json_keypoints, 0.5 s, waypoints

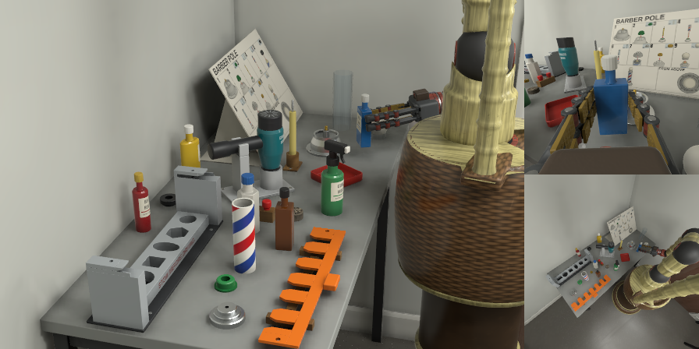R 362 -240 109, 82 56 -15, 56 -83 -1, 51. Camera -294 1675 874, 42 -81 -42, -89 -45 -2
{"arm": {"points": [264.2, -306.5, 126.6, 342.1, -210.2, 109.0, 382.1, -268.9, 108.3]}}

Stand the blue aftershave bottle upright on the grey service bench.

{"arm": {"points": [263.3, -305.2, 106.8, 344.3, -212.7, 90.9, 378.9, -263.8, 90.2]}}
